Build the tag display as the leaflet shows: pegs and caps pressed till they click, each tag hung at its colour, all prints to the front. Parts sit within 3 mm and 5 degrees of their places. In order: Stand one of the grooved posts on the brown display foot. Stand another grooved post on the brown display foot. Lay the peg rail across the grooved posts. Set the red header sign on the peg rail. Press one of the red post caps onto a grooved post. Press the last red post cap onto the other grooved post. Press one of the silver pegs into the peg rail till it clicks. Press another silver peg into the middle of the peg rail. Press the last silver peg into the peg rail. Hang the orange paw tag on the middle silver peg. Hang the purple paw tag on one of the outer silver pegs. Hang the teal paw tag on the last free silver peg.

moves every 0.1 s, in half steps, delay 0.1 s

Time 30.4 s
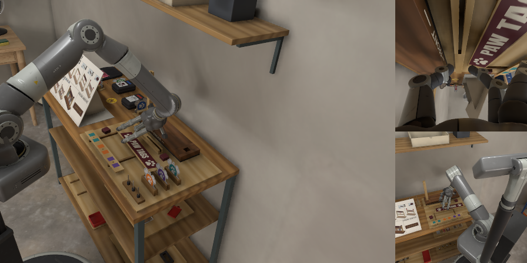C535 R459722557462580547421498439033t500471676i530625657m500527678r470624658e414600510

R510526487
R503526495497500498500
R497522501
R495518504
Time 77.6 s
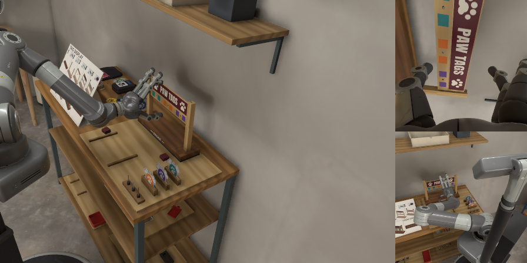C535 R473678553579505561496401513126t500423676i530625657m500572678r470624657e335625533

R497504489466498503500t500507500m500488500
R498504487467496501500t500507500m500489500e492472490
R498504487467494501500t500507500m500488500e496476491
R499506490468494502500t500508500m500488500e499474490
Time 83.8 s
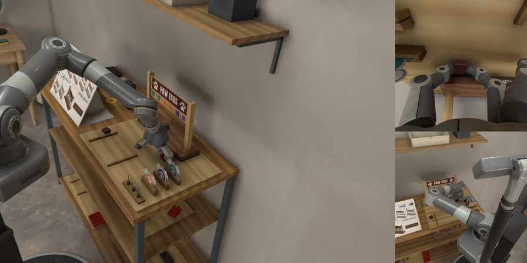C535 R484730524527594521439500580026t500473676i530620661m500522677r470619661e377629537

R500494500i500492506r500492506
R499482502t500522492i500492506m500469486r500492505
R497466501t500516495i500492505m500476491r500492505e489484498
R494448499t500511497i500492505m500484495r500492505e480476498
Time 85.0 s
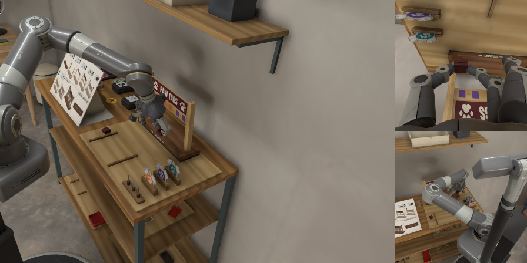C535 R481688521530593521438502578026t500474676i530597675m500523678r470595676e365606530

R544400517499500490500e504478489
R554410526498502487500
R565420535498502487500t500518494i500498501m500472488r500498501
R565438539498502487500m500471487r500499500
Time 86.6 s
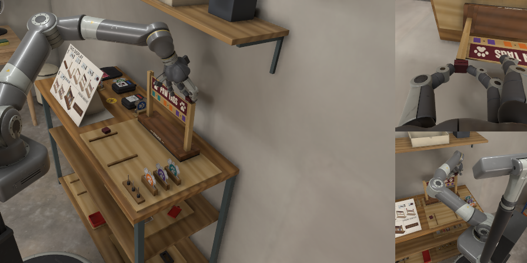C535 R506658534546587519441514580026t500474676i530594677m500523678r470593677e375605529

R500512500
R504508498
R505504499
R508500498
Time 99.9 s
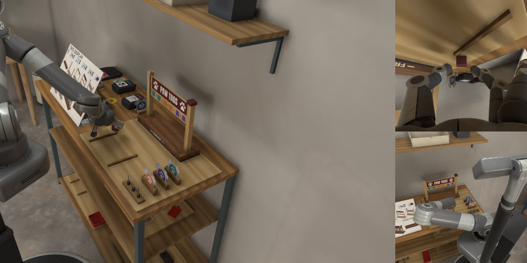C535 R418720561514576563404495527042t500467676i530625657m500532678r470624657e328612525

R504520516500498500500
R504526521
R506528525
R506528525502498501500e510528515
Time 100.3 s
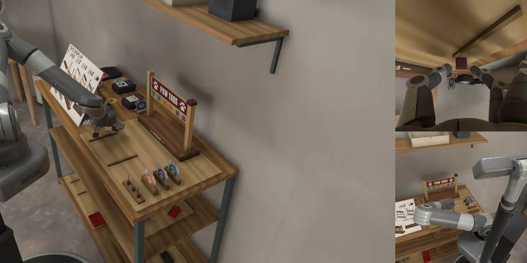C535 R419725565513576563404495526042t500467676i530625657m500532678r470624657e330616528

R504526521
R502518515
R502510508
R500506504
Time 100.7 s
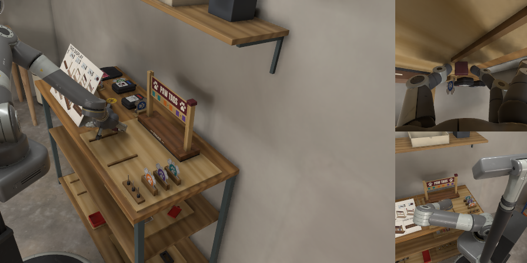C535 R420730569512576564403494525042t500467676i530625657m500532678r470624657e331620530

R501502503
hold
hold
Rt500504500m500495500
hold
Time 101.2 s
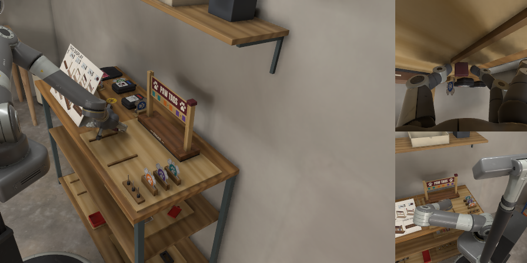C535 R420730569512576564403495525041t500467676i530625657m500531678r470624657e331620530

Rt500504500m500495500
Rt500505500m500495500
Rm500495500
Rt500505500m500495500
Rt500501500m500499500
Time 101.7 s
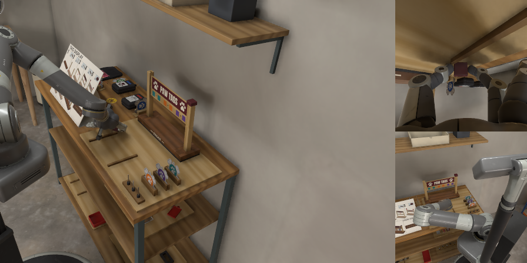C535 R420730570512576564403495525030t500471676i530625657m500524678r470624657e331620530

Rt500510497i500497502m500485495r500497503
Rt500521492i500494505m500469486r500495505
Rt500525490i500493506m500465483r500492506
R500498500t500523491i500492506m500468485r500492506
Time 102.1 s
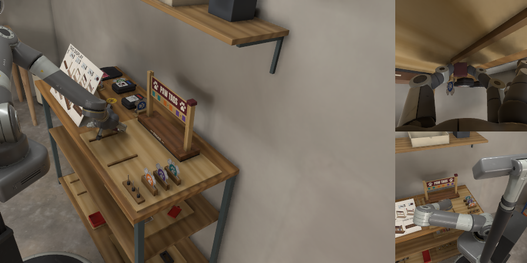C535 R420730570512576564403495525026t500473675i530620661m500522677r470620661e331620530

R500492500t500517494i500492506m500476490r500492506
R499480502499498497500t500512496i500492506m500483494r500492505
R500462504498494492500i500492505r500492505
R505442508497486482500i500492505r500492505e465486481
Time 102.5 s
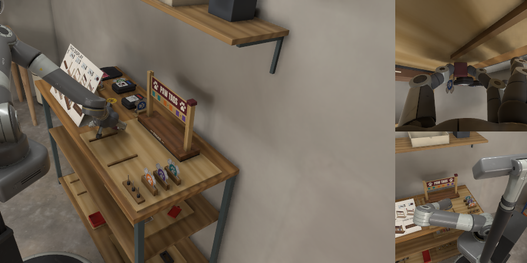C535 R420726570513576564403497523026t500473675i530610668m500522678r470609668e329617528

R512420512495478469500t500513495i500492505m500480492r500492505e447496475
R518408516491468457500i500492505r500492505e439508473
R525400520488460446500t500516494i500493504m500476490r500491504e440524475
R532398524485456440500t500519493i500496502m500472488r500494503e448538482
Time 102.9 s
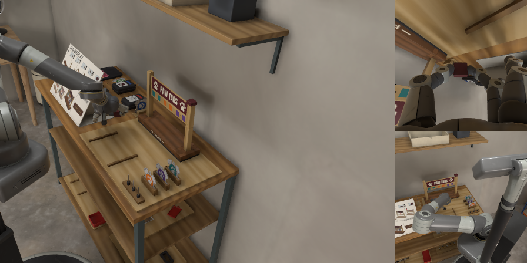C535 R424706573521575563404528499026t500473675i530600674m500522677r470599674e317619523

R538398530483456439500t500521492m500468485r500495502e460550492
R541404532482456438500t500524490i500498501m500465482e476560502
R543410533480456436500t500526489m500461480e486566508
R544414531477456437500e499564513
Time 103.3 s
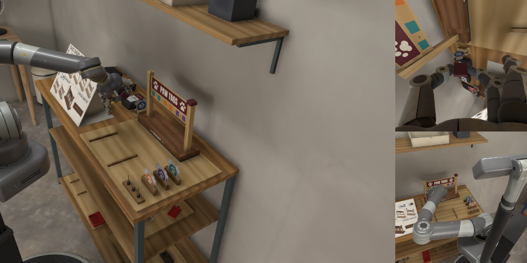C535 R433685580535571561434565463025t500474675i530598675m500522677r470595676e311631523

R544420531473458440500t500526489i500499500e510564518
R546428532472460439500e523566521
R546434532469460439500e529566522
R544440531468462441500i500498501e533566522
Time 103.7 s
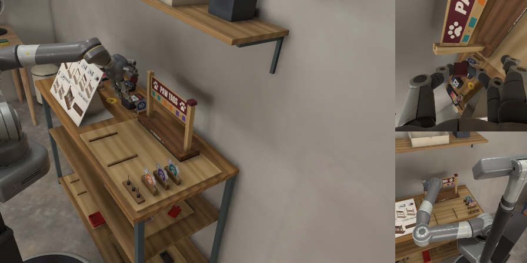C535 R443668587547566559484572432025t500474675i530597676m500522677r470595676e316644527

R544450531465464442500e539572521
R542462530463464441500
R541474529461464441500
R534486525462468447500
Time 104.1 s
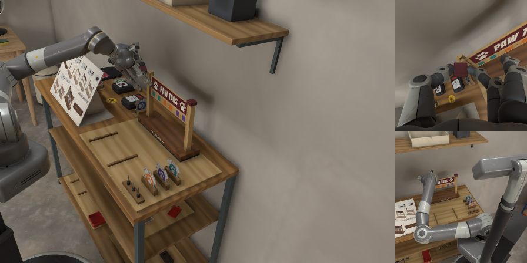C535 R452659593559559555533545417025t500474675i530595677m500522677r470595676e325659531

R528498519465474453500
R521504515472480465500e532566498
R513508510482486475500e516542496
R507508504490492485500e500516496
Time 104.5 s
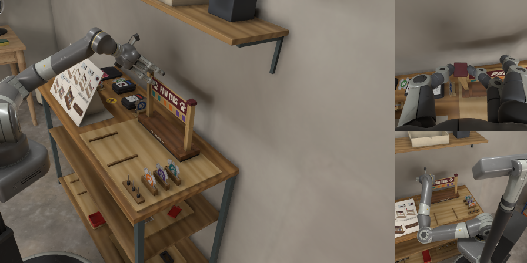C535 R457659597566553553555514417025t500474675i530595677m500522677r470595676e331671531

Re495504497
Rt500524490i500499500m500464482
Rt500519494i500497501m500472488r500497502
Rt500513496i500496501m500480492r500494502
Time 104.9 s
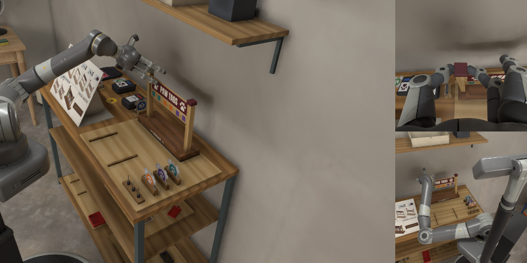C535 R457659597567552553556511418025t500474675i530593677m500522677r470594676e330672531

R501502498t500511497i500498501m500483494r500497501
R501504498i500501500r500501500
R501508498i500502499r500503499
R501512498502500501500e494496499
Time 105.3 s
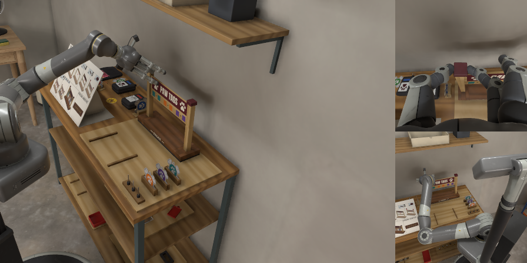C535 R457660597567552553556511418026t500473675i530592677m500522677r470593677e330673531

R501512498e491490499
R502510501e491486499
R501506505i500502500r500501499
R501502510
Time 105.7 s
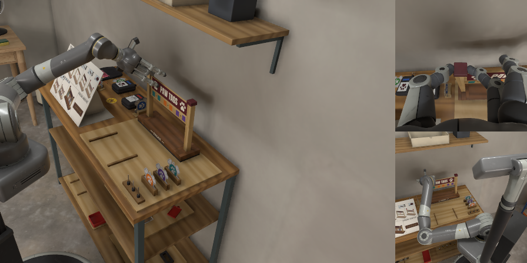C535 R458662597567552553556512418026t500473675i530594677m500522677r470593677e328670530

R501502510497500501500
R501500510
R502500508492500502500
R501500505485500502500
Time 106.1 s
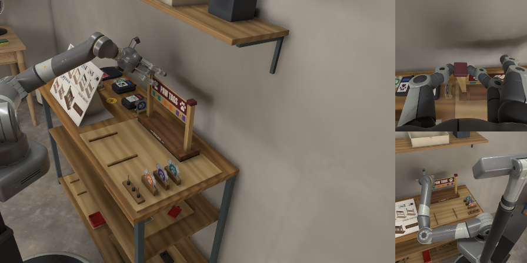C535 R458663599566554552556510418026t500473675i530595677m500522677r470594676e330669531

R502500504480500502500
R500502504479500504500
R501502503482500503500
R500502500487500502500
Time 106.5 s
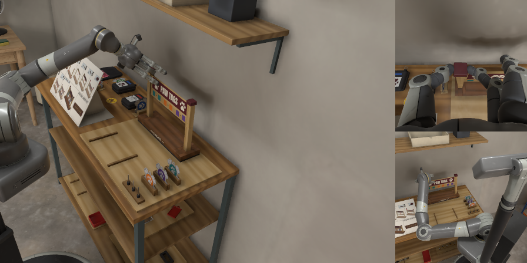C535 R458663600565563543556499417026t500473675i530595677m500522677r470594676e333664533

R499502497493500500500
R498504496
R500506496
R500508496
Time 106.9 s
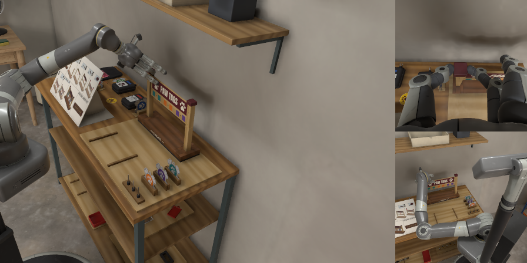C535 R458664599565564541556496417026t500473675i530595677m500522677r470594676e333664533

R499508495
R499508497t500514496i500501499m500481493r500501500
R501508498t500516494m500477490
Rt500519493i500500499m500472488
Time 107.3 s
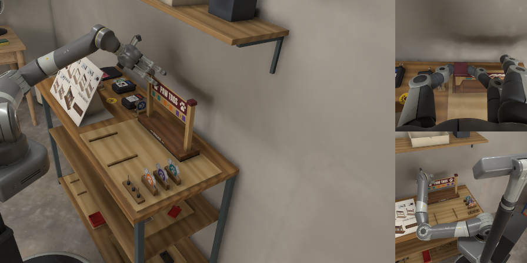C535 R457665599565564541556497417026t500473675i530595676m500522677r470595676e332664533

Rt500522492m500469486
Rt500524490m500465483
Rt500526489m500461480
Rt500514495m500479492
R503504499t500499500m500499500
R501500498t500498500m500501500
R498494496t500497500m500502500
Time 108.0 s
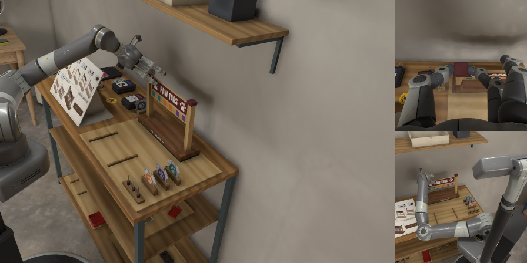C535 R457665598565564541556496417029t500472675i530595676m500524678r470595676e332664533

R492482493t500497500m500503500
R486468489t500494500i500508496m500507500r500509496
R479464488t500494500i500516492m500507500r500517491
R481466489t500497500i500522487r500517490
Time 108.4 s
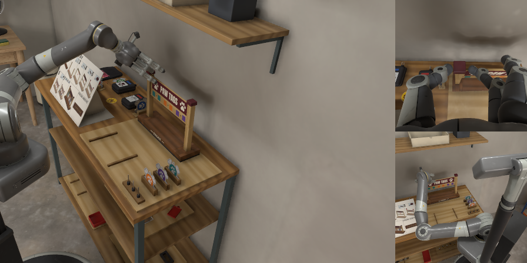C535 R454659596565564541556496417040t500467675i530602672m500530678r470603672e329661533

R488476493t500499501i500519488r500516489e496490500
Ri500513490r500514490
R501500498i500507494r500511492
Ri500504496r500506495
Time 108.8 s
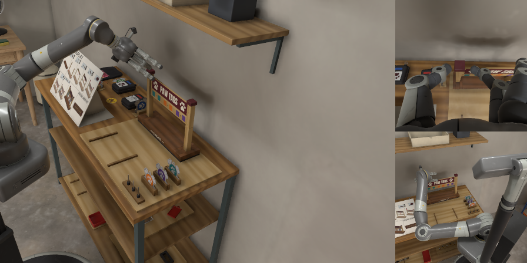C535 R453656595565564541556496417044t500465676i530622659m500532678r470622659e329660533

hold
R500500500t500497501m500503501r500502498
Rt500483505i500501499m500517505
Rt500462505m500538505
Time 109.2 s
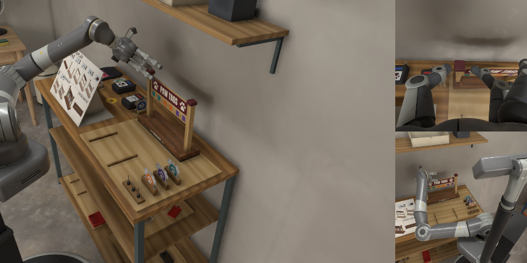C535 R453656595565564541556496417053t500461678i530624657m500537680r470622659e329660533

Rt500450500m500549500
Rm500540495
Rt500477495
Rt500487495m500509497
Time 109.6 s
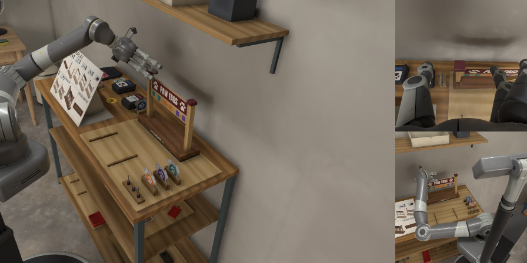C535 R453656595565564541556496417149t500415679i530624657m500587679r470622659e329660533

hold
Rt500495498
R499500497t500506499m500491500r500502498
R499500490t500511500m500488500
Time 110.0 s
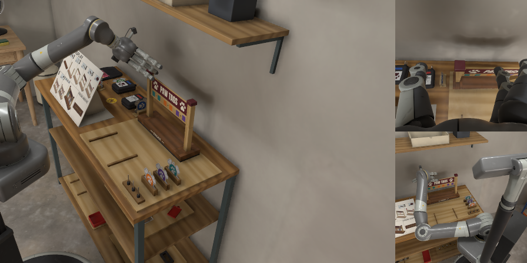C535 R453656595565564541556496417152t500410676i530624657m500587678r470622659e329660532

R498502480t500511500m500489500
R497506470501500503500t500509499m500490499
R496510460501502505500t500508500m500489500
R496514453501504505500t500507500m500489500
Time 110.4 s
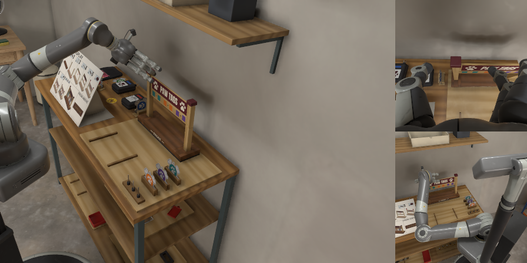C535 R452657589564565541555498417125t500423676i530624657m500572678r470622660e326659532

R498516450502506508500t500506500m500488500
R501518449502508513500t500507500m500489500e496486500
R501520449502510515500t500507500m500489500e497482501
R499520451501512517500t500508499m500488500e499478502
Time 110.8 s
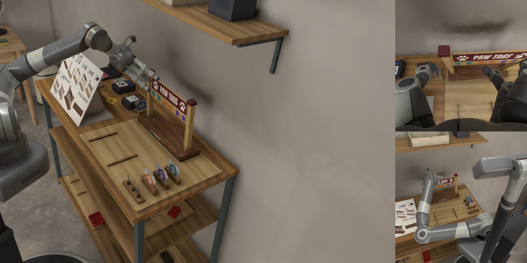C535 R452662578561569539551504414104t500431677i530624657m500558678r470622660e324657531

R499520451501512517500t500509499m500488499
R501522449501512517500t500509500m500488494
R502522450502514515500t500509500m500488488
R502522450502514515500t500510500m500487484
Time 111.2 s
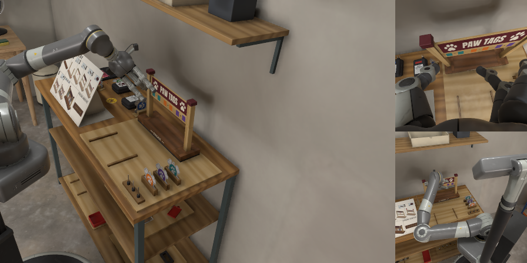C535 R452666567555576535541512410078t500440676i530624657m500541672r470622660e323652531

R501522452501514517500t500510500m500489488
R502522450501514517500t500509498m500490494
R502522450501512517500t500512490m500491498
R501522449501514517500t500512486m500488499
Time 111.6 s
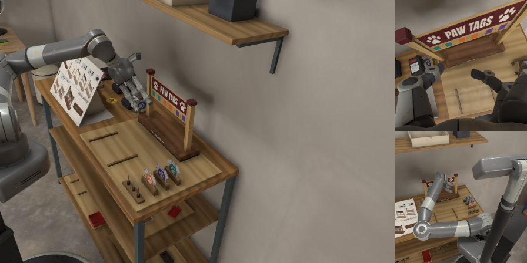C535 R452672556548582531530518406052t500453673i530624657m500528660r470622660e325646532

R501522452500514516500t500512485m500495500e513482506
R501524452500514516500t500511490m500495500e515486507
R501524452500516516500t500508495m500496500
R502524450500516516500t500506499
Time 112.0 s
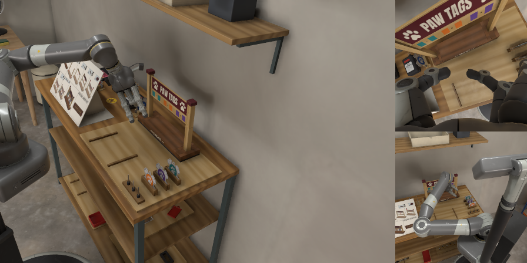C535 R452677545541587527517521404029t500468658i530624657m500520660r470622660e328642533

R502522450498514515500t500505500m500498500
R501524452498514515500t500506500
R501524452499516513500t500506500
R501524452499516513500t500506500
